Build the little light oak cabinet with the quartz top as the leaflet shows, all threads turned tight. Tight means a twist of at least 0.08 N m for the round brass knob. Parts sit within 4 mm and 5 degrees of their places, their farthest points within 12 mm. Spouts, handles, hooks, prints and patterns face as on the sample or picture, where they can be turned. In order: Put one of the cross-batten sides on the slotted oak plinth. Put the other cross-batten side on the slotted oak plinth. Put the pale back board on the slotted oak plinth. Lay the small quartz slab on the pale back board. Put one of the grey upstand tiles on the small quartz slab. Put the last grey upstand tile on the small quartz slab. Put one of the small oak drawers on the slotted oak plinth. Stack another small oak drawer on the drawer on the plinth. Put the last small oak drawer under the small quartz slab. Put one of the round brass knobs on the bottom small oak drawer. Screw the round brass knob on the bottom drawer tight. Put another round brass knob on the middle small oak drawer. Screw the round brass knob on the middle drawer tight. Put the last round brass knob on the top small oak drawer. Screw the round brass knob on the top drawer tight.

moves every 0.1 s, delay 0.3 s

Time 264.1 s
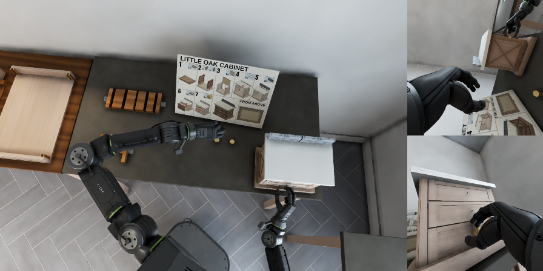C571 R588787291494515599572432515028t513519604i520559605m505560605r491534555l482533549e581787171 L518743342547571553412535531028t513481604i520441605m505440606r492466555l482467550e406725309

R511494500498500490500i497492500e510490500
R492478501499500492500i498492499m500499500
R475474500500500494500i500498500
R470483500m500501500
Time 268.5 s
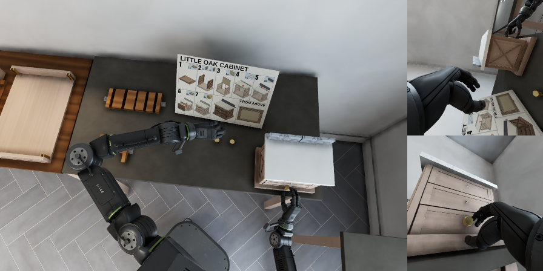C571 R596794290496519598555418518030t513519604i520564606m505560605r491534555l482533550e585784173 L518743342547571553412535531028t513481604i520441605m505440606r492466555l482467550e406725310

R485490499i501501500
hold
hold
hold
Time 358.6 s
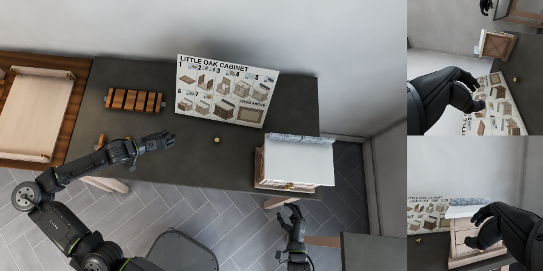C571 R576752268463558573561456566031t512517604i520561605m505561605r492533555l482533550e581770156 L472743334535571561407535512028t513481604i520441605m505440606r492466555l482467550e369725278

R470484529498497497500
R482491517
hold
hold
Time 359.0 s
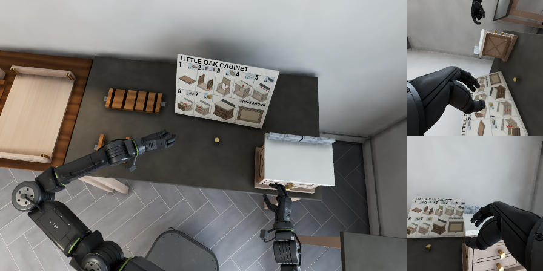C571 R561741285462562568555455571031t512517604i520561605m505561605r492533555l482533550e584771181 L472743334535571561407535512028t513481604i520441605m505440606r492466555l482467550e369725278

hold
hold
B501502500
B507509500
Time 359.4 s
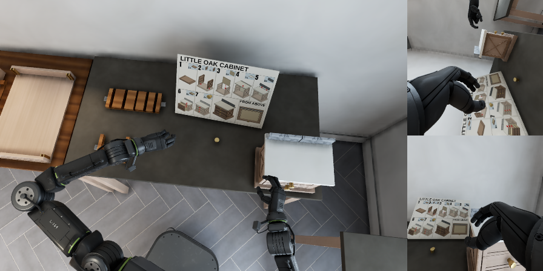C571 R557739290462564567553455572031t512517604i520561605m505561605r492533555l482533550e583771189 L472743334535571561407535512028t513481604i520441605m505440606r492466555l482467550e369725278

B517521500
R498500503500499500500 B527533499
R496501506 B533542499
B535545500
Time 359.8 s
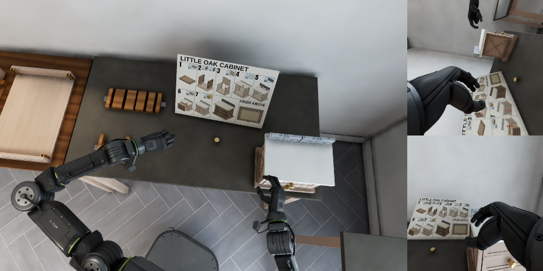C571 R557739290462563567553455572031t512517604i520561605m505561605r492533555l482533550e582771191 L471743334535571562407535512028t513481604i520441605m505440606r492466555l482467550e368725279

B532542500
B526533499
B517521499
hold
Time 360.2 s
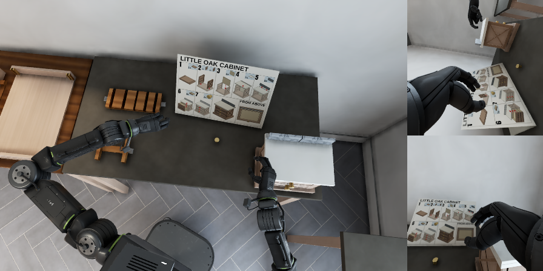C571 R549740310461563567552455573031t512517604i520561605m505561605r492533555l482533550e575771209 L464744355535571561407535512028t513481604i520441605m505440606r492466555l482467550e361725298

hold
hold
hold
hold
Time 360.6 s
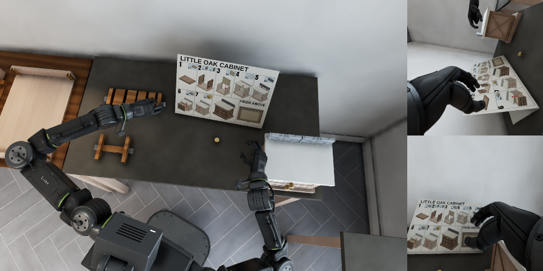C571 R544739322462564567552455572031t512517604i520561605m505561605r492533555l482533550e571771220 L459744366535571561407536512028t513481604i520441605m505440606r492466555l482467550e356725310

hold
hold
hold
hold
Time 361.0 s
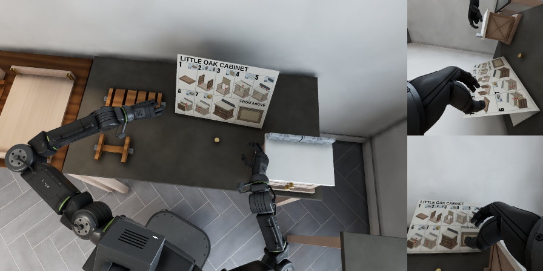C571 R545739320462563567552455572031t512517604i520561605m505561605r492533555l482533550e571771220 L460743365535571561407535512028t513481604i520441605m505440606r492466555l482467550e357725309

hold
hold
R494507505498497498500
R487516511496495495500
